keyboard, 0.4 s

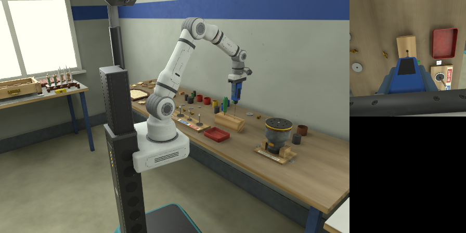R 356 482 1473, -1 100 1, -79 0 -61, 42. Base. Camera 1484, -1 39 92, 100 4 0

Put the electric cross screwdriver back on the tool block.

> d2 f21 w1 x10
